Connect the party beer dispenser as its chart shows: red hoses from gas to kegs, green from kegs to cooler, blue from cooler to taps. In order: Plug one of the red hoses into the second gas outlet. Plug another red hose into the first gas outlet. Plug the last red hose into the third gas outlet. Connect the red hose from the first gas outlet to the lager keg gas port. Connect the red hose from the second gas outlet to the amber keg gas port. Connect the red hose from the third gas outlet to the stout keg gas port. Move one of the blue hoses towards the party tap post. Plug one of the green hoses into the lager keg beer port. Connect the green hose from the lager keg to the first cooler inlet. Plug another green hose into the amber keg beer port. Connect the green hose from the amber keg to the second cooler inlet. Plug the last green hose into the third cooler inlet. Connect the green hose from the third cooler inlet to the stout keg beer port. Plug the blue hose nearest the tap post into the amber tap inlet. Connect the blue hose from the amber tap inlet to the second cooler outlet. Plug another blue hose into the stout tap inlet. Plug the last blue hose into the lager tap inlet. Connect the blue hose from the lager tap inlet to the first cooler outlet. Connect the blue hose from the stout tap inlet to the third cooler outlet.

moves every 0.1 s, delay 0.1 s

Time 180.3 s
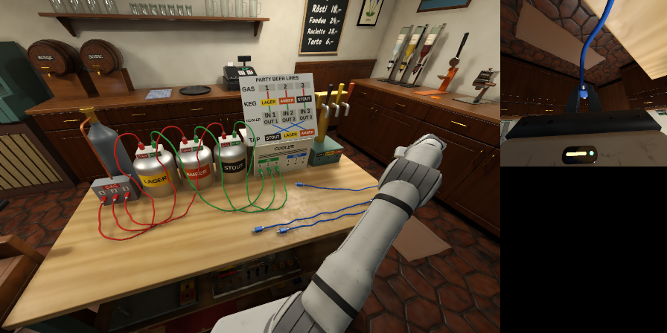C536 R684623424529572563409500541015e597572327

R453511513494481492500
R437515518491480490500
R435517518490480490500
R435518518490480490500
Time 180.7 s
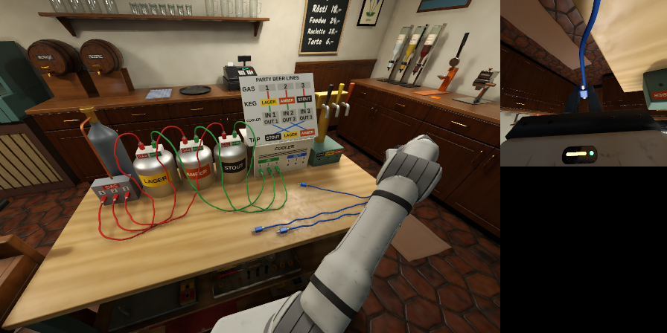C536 R668626429521574564402513518015e590564328

R436518518491480491500
R438517518491481491500
R443515519492483491500
R457512522494488494500
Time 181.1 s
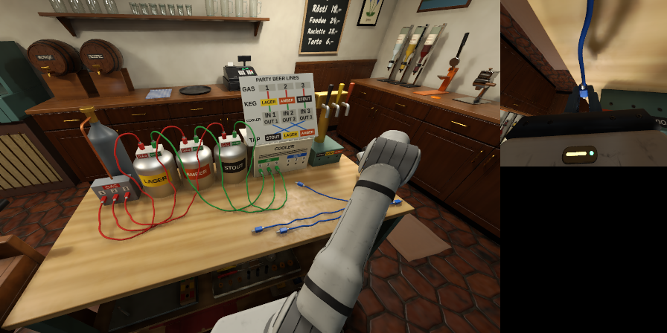C536 R638635437514581557406529483015e575557334

R473508524497494498500
R488504519499498500500
R495501511
R499499504
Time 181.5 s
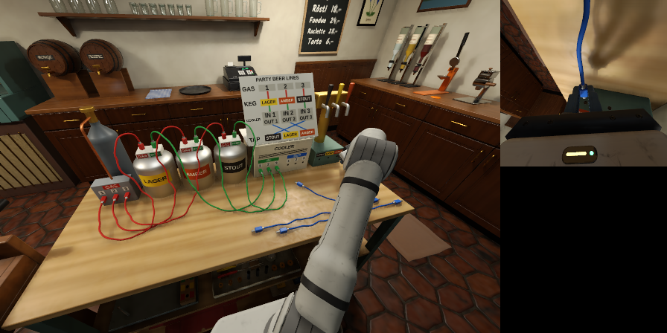C536 R628638446512583555409531474015e573561339

R500500501
hold
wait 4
R500499501
R499499503499500499500
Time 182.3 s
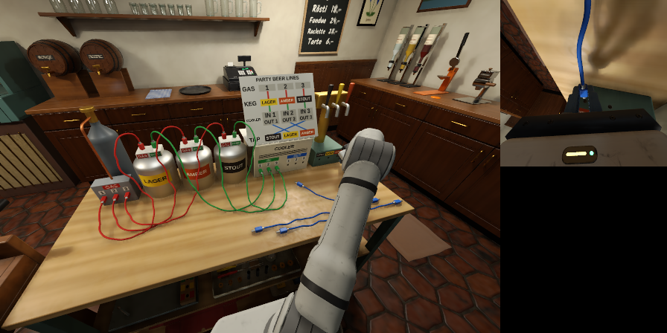C536 R628638447512582555409531474015e573561340

R499499504498499499500
R499500504498499500500
R499500504
R498499504
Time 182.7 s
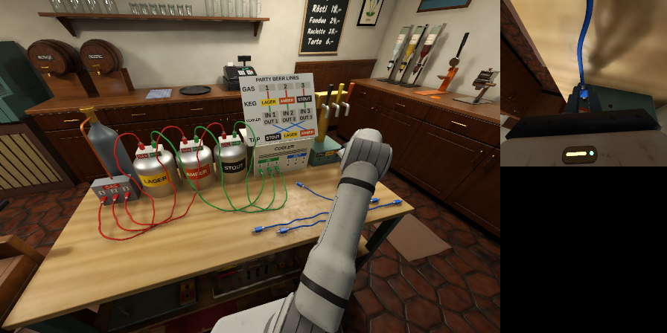C536 R627638448512584553409531473015e573563341

R498499505
R498499505
R498500505
R498500505
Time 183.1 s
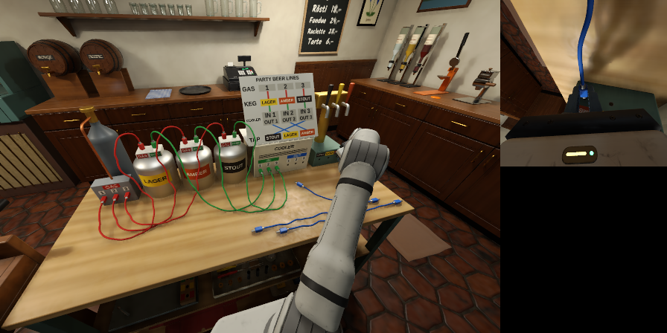C536 R627638451512584553409531473015e572565342

R499500505
R499499505
R498500506
R498500507
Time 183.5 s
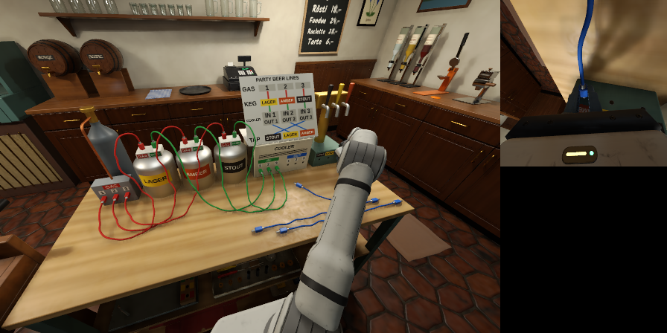C536 R626638453512584553409531473015e572567344

R498500507
R498500506500500500500
R498500508
R497500510
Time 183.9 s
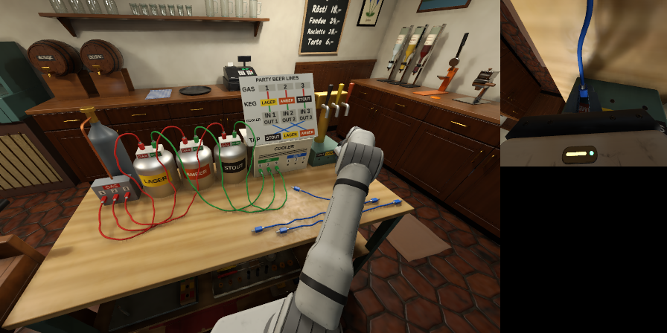C536 R626638454512584552409531473015e572568346

R497500511
R497500510
R500500501501500500500
hold
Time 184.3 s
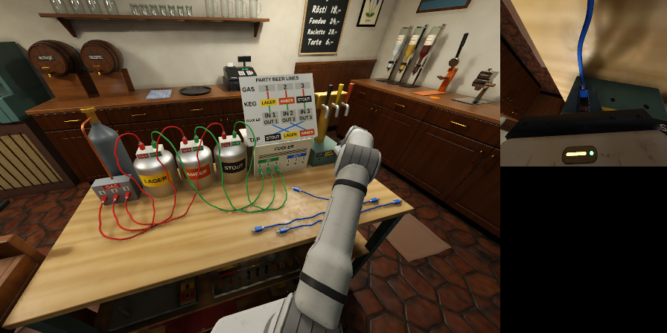C536 R625638455512584552409530472015e572569346

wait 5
R500500500
hold
hold
R500500500500500500514
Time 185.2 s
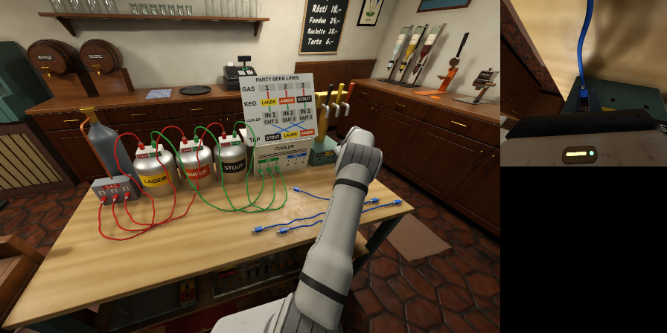C536 R625638455512584553409531473015e572568345

R500500500500500500512
hold
hold
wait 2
R500496498
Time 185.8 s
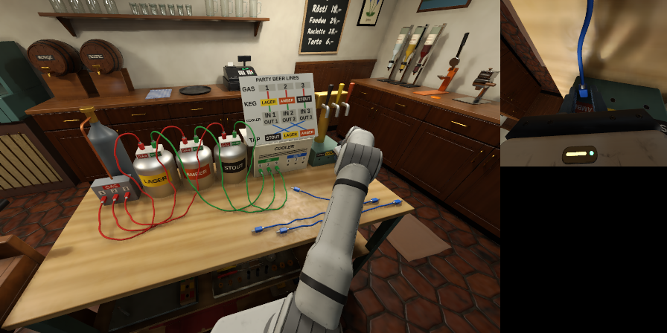C536 R625638455512584553409531473027e572569345

R498492494
R492482485500499500500
R483476476500498501500
R466480467499493503500
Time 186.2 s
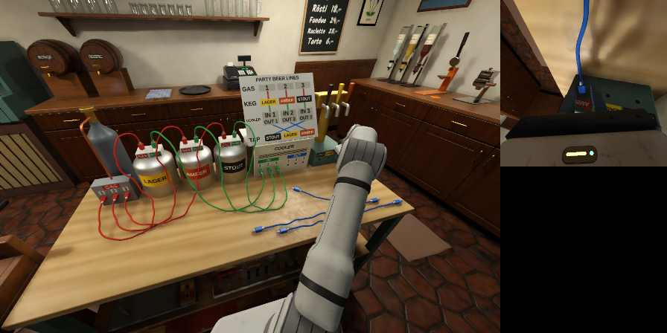C536 R622631449511584553409530472027e569559340

R451492461496486505500
R443498459495482507500
R441500459495481508500
R440500458495481508500
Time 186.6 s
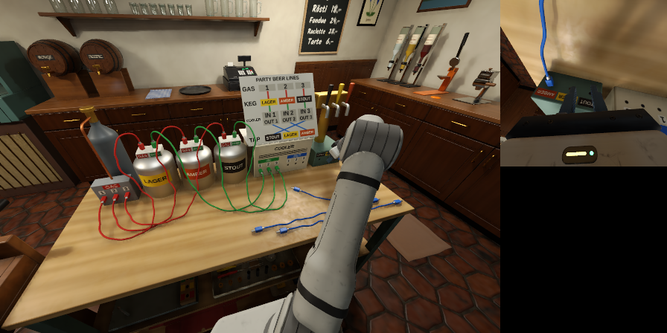C536 R599629432492587549416521450027e561544328

R439500458495480508500
R440499458495480508500
R441499458495481509500
R442500458495482508500
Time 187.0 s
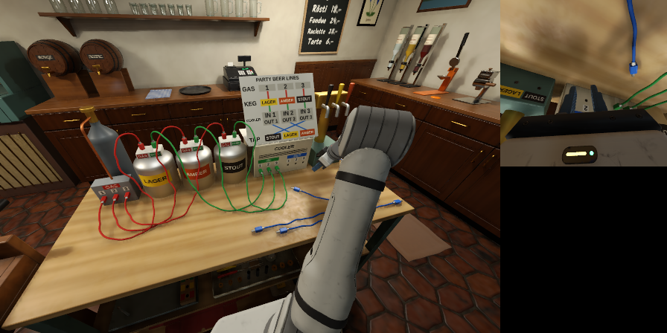C536 R574629414470587539431508428027e554535318

R446502461495483507500
R461509472497489505500
R477516484498494503500
R490515493
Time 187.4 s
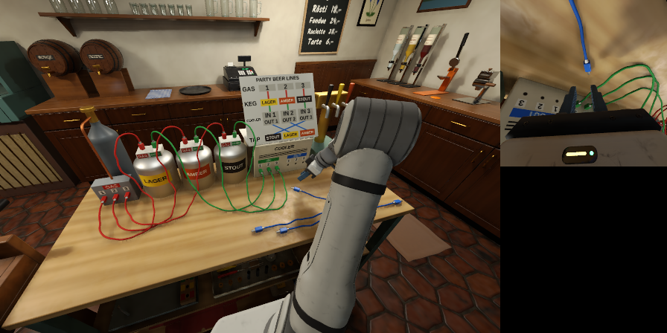C536 R557632402459586529444501417027e549531314

R497510498
hold
hold
R500500500
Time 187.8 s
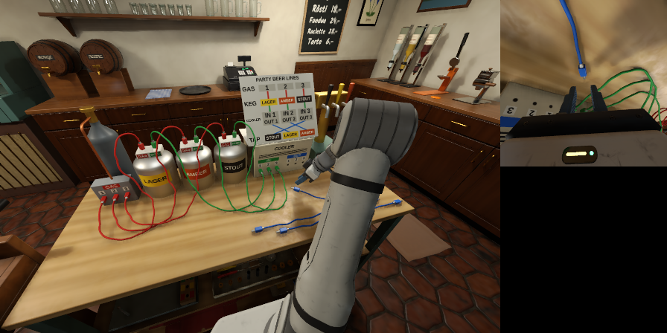C536 R557635401458586528444500417027e549532315

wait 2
R500503500500499500500
R500508500500498500500
R499516500500496500500
R499522500499495499500
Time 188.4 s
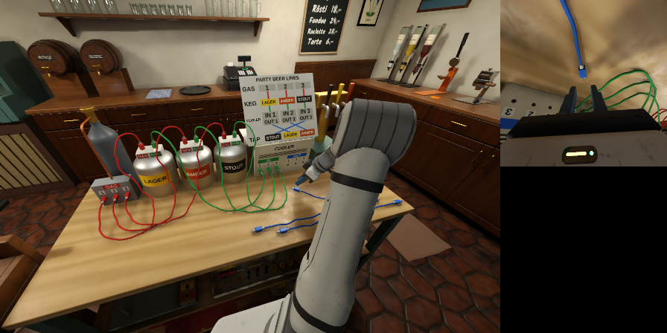C536 R557637401458586527446500416027e550533317

R500522500499496499500
R500518500500498500500
R500514500
R500511500
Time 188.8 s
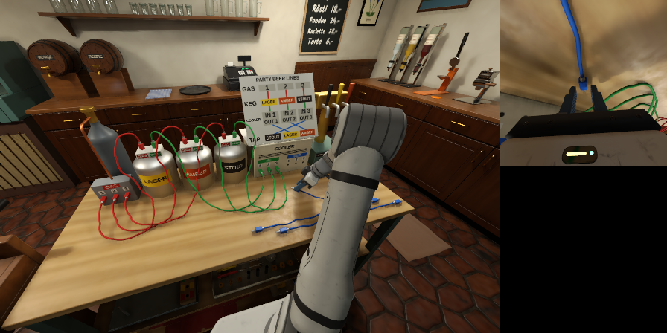C536 R556646401457587525450500413027e552536322

R500507500
R500504499
hold
hold
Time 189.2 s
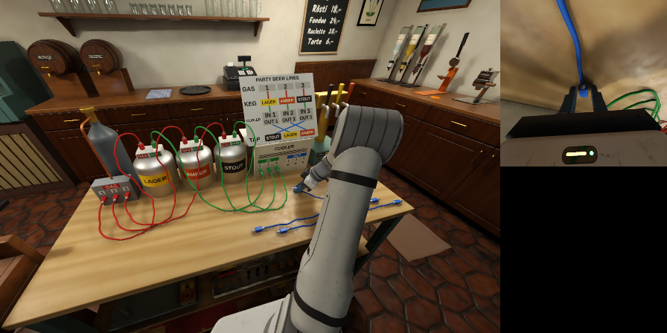C536 R556648402457587525450500413027e553537323

R500501500500499500473
hold
hold
hold
hold
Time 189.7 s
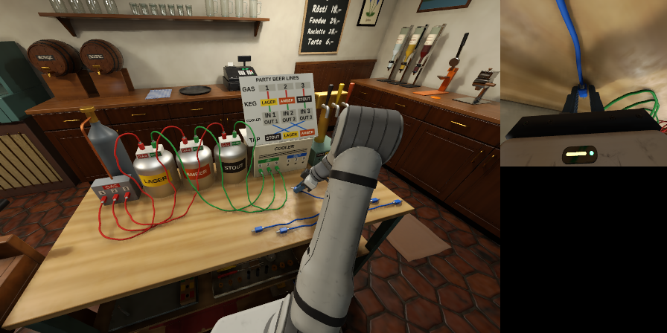C536 R556648401456586525451500413016e553537323

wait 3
R500498500
R500493500500501500500
R500480501500502500500
R502469503500505500500
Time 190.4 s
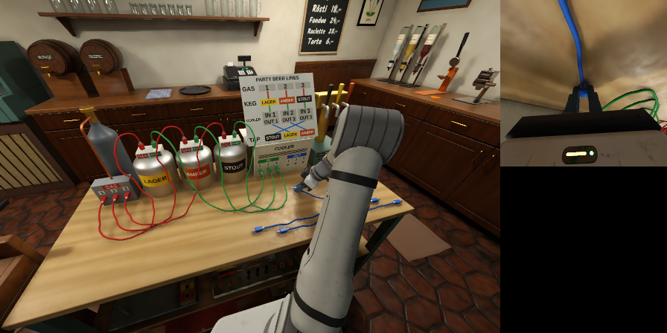C536 R556646401457587525450500413015e552536321

R506468512500514500500
R511475523500524500500
R515486530499530500500
R517495533500531500500
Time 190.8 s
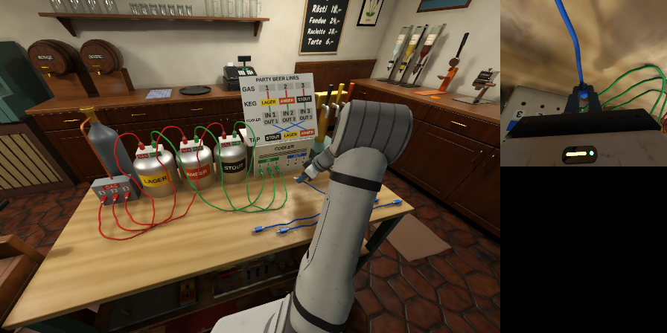C536 R560635408464587535430500429015e549533317

R518504534500531499500
R515511532500529499500
R506510530500522500500
R499506525501513500500
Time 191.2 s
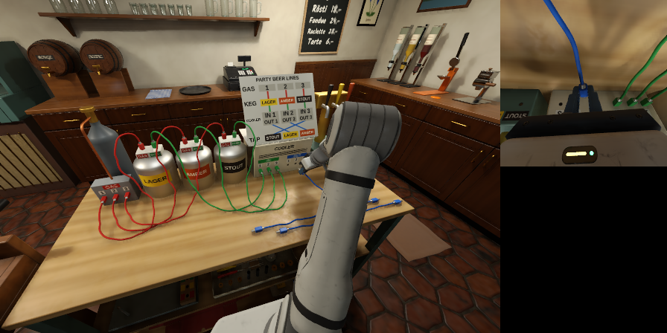C536 R566637422482587545407500464015e548536323

R497503517501506499500
R498501509
hold
hold
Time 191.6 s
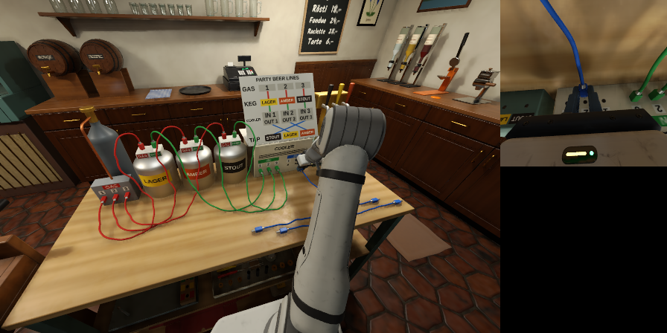C536 R565638428487587547404500472015e548538326

R500500500
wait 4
R500499501
R499499503499500501500
R499499504
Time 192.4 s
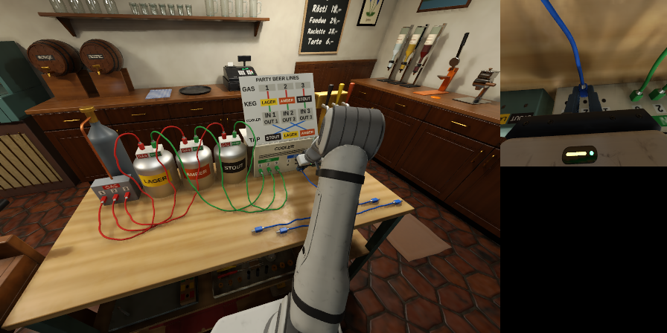C536 R565638429487587547404500472015e548538326

R499500504
R498500504
R498500505
R499499505
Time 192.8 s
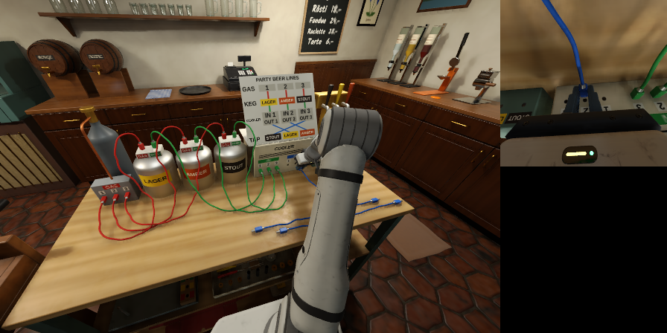C536 R564638431486587547404499472015e548539328

R499499504
R499500504
R499500505
R499499505
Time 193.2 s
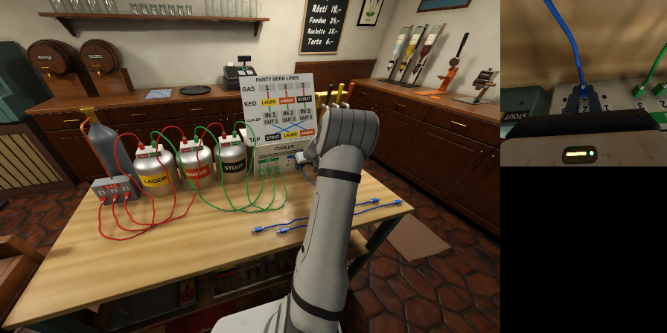C536 R564638433486587547404499472015e548540329

R498499505
R498500505
R498500506
R498500506
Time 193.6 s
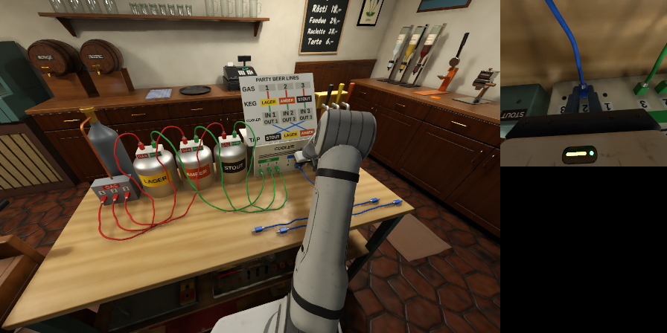C536 R564638435486587546404500472015e547541330

R498500507
R498500507
R497500508
R497500509
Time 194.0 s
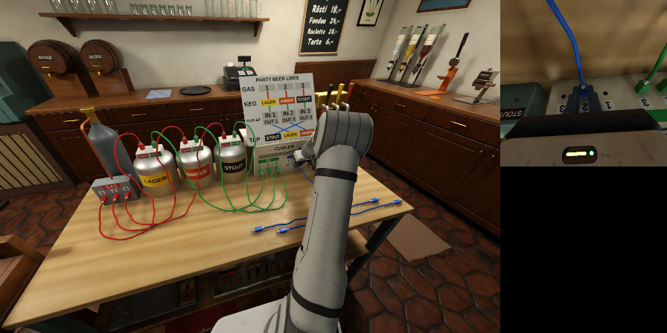C536 R563638437486588546404499472015e547542332

R497500509
R496500510
R500501501500500500500
R500500501501500500500
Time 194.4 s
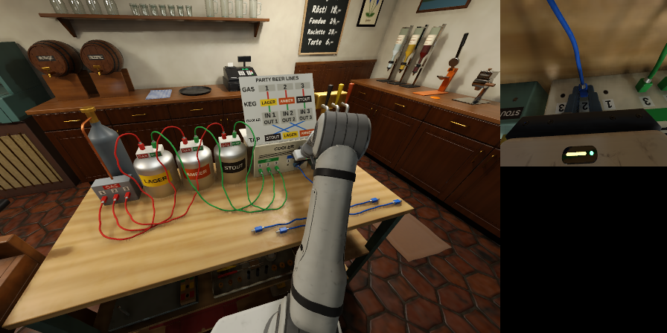C536 R563638438486588545404499473015e547542333

hold
hold
hold
hold
R499500501
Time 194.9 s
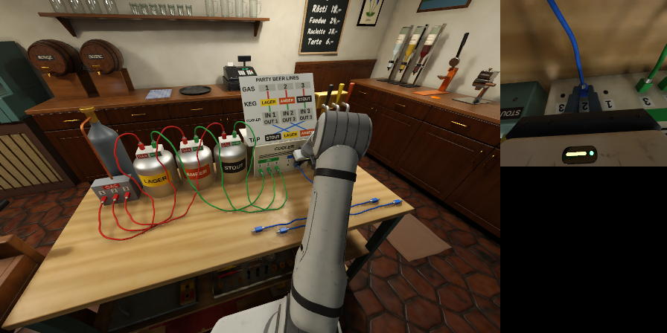C536 R563638437486588546404500473015e547542332

R499500500
hold
hold
R500500500500500500515
R500500500500500500512
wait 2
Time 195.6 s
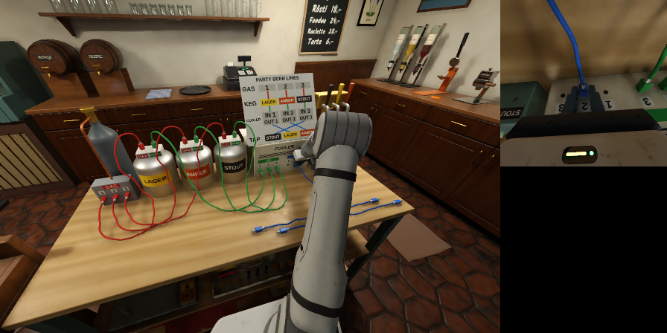C536 R563638437487588546404500473027e547542332

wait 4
R500497498
R502492496
R508482488
R516476480500503500500
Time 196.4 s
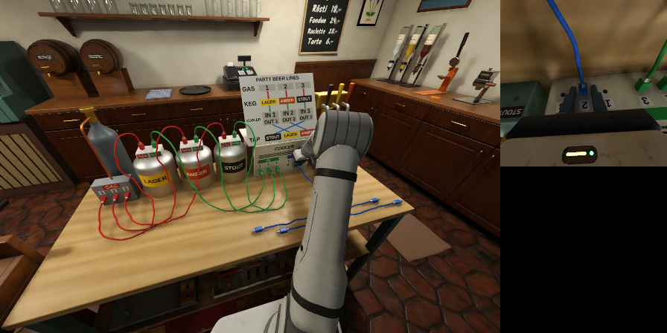C536 R564636436487588546404500473027e547540329

R531480473501513500500
R544490470500523500500
R549498470500528500500
R548500471500530500500
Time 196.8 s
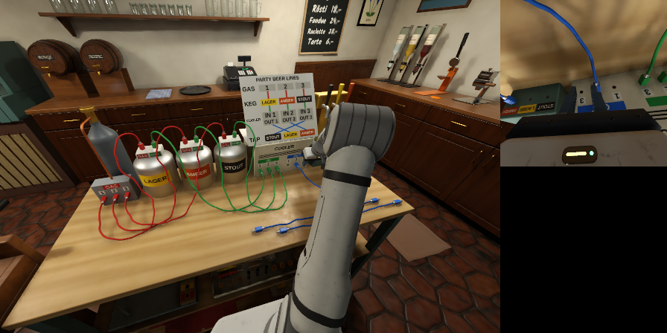C536 R575629426495587548400500490027e548535321

R547499471500531499500
R547499471500531499500
R547500472500531499500
R547500471500531500500
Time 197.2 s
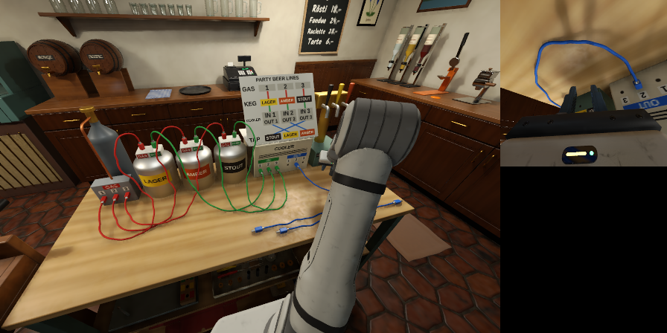C536 R598629412519587545408500539027e551531313

R547500470500531500500
R547499470500531499500
R547500470500532499500
R546500469500531499500
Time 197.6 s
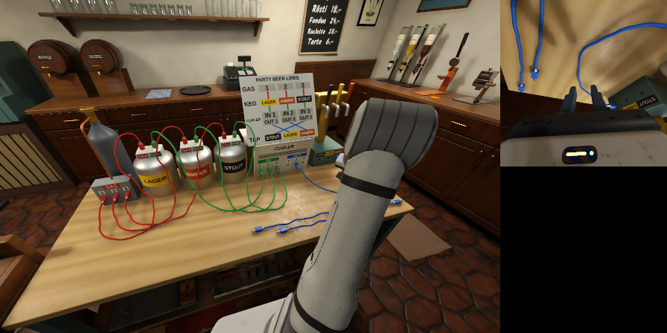C536 R618629399537587532434500575027e554531311

R546500469500529499500
R545502470500526499500
R534510478500518499500
R520516487500509499500
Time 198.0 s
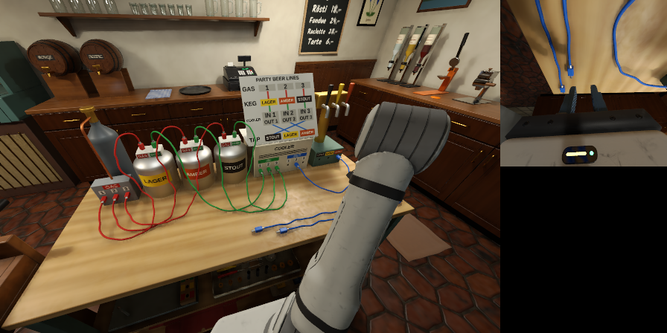C536 R636629386547587516469500595027e560534312

R508515494
R503509498
R501504500
hold
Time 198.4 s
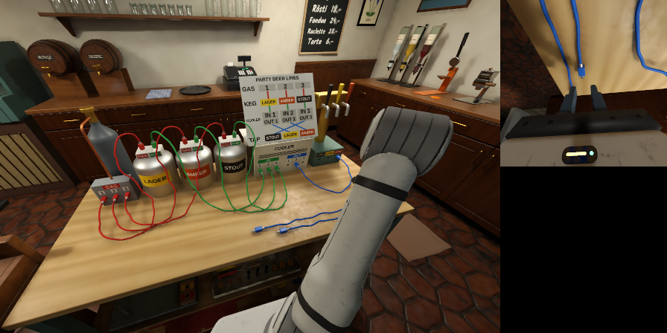C536 R640635384549586514473500596027e563535314

R500500500
hold
hold
R500504500
R500508499
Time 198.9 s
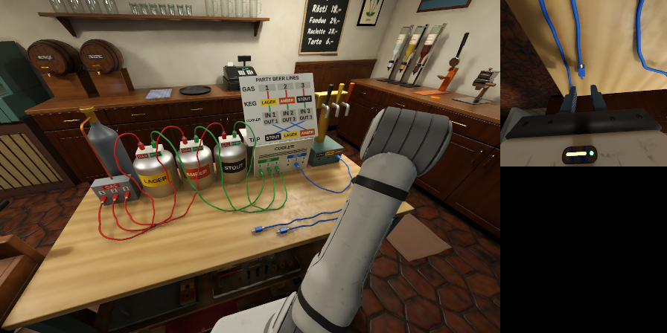C536 R640635384549586514473500596027e563535314

R500516499500500501500
R500520499
R500521499
R500518499
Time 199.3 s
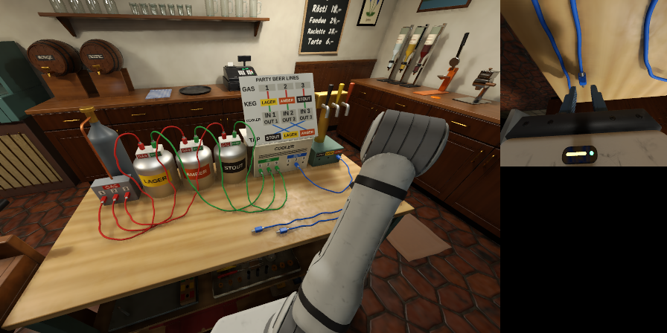C536 R640643384548587513473500596027e565538316

R500514500
R500511500
R500507500
R500504500
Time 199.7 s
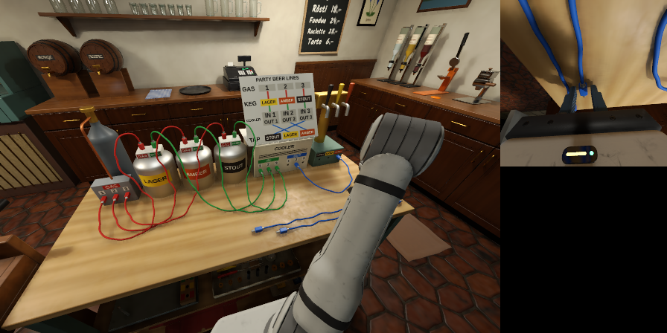C536 R640648384548587513473500596027e566540318

hold
hold
R500501500500500500473
hold
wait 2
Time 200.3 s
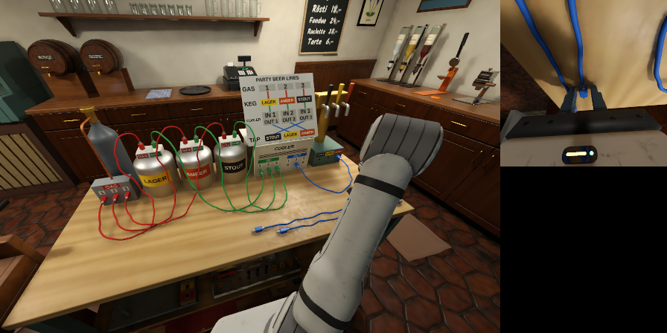C536 R640648384548587513473500596022e567540319

hold
hold
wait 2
R500498500
R500493501
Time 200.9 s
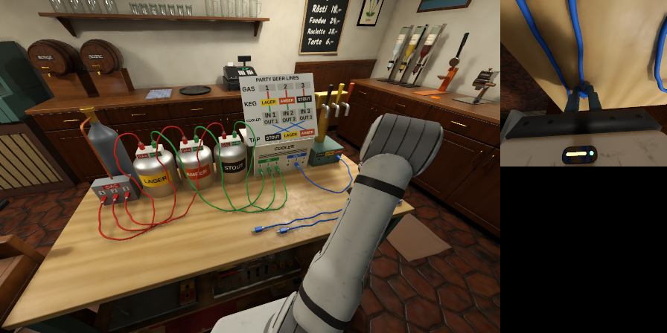C536 R640648384548587513473500596015e566540318

R499481502
R497472505500498500500
R490472518500488500500
R483478531500477500500
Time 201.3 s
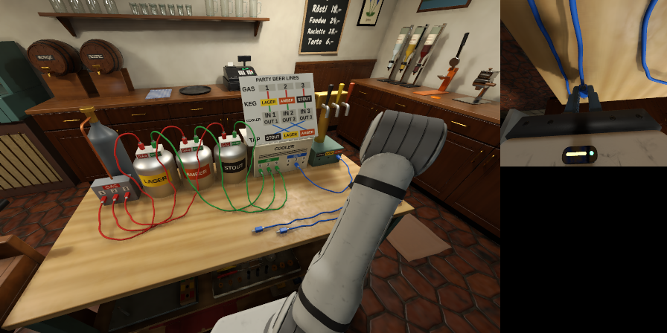C536 R638639387547587517466500594015e563537316

R480486537500472500500
R479492535500470500500
R479495534500469500500
R477495532500469500500
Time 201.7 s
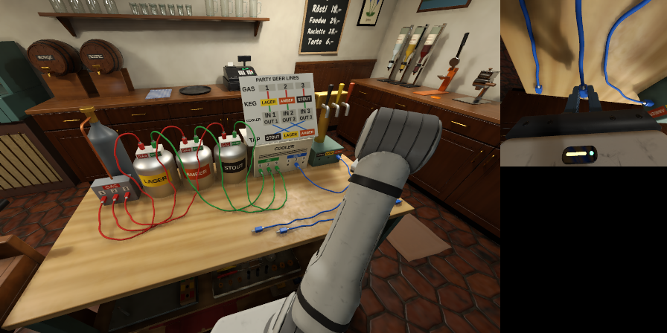C536 R629634402536587534430500571015e562536317

R474496529500469500500
R471498527500469500500
R470501527500469500500
R471503527500469500500
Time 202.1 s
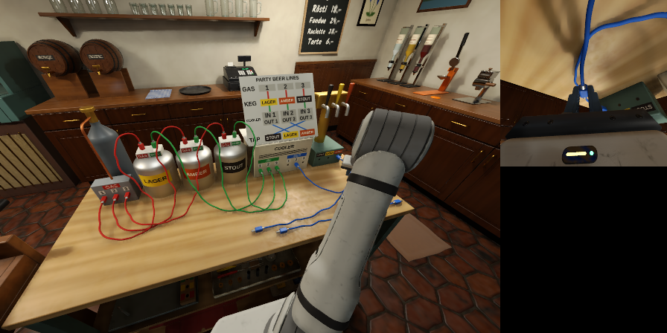C536 R617633414517587546406501534015e562538319

R472505527500469501500
R473506528500469501500
R475507531500470500500
R477507533500472500500
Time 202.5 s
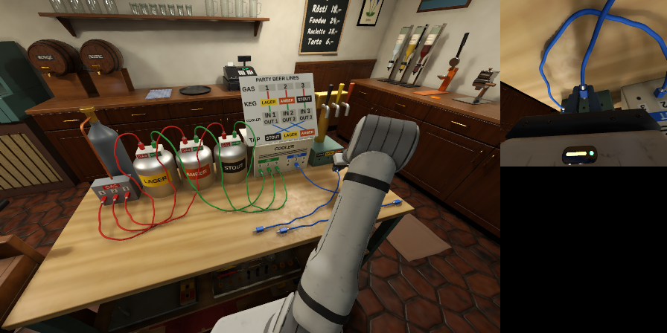C536 R606636427495587549401500489015e564544327

R483506529500481500500
R489504523500491500500
R494501515
R498500508
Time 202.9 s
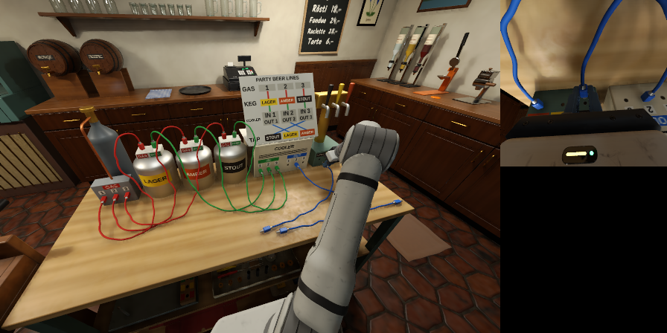C536 R600638437486587547404500472015e566552335

R499500503
hold
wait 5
R500500501
R499500503
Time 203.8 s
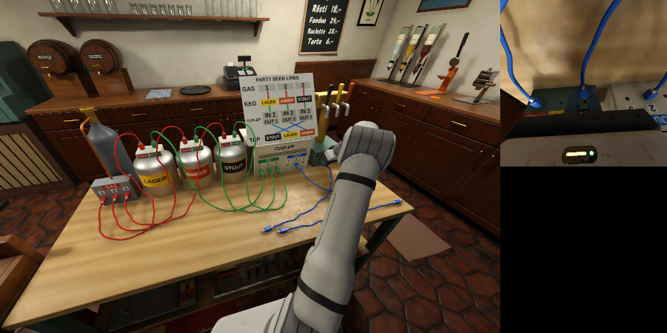C536 R600638438486587547404500472015e565552335

R499500504
R499500504
R499500504
R499500505
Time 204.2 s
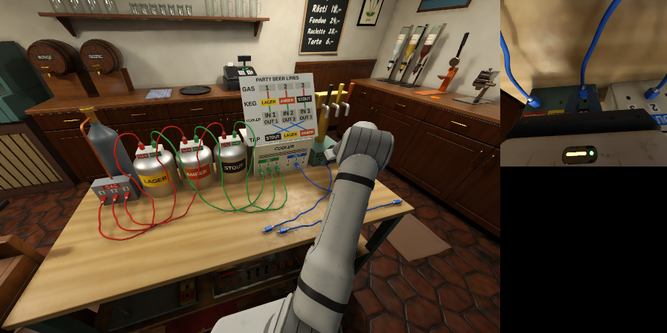C536 R600638439486587547404500472015e565553336

R499499505
R499500505
R499500504
R499500504
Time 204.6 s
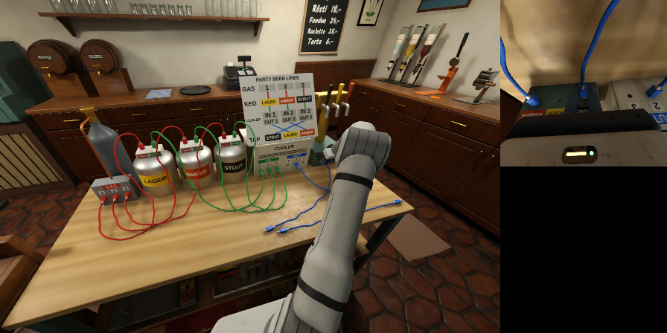C536 R599638442486587547404500472015e565555338

R499499505
R498499505
R498500505
R498500505
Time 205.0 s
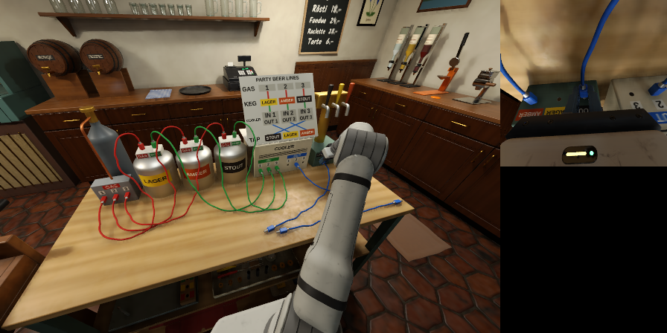C536 R599638444486587547404500472015e565556339

R498500506
R498500507
R498500507
R498500508
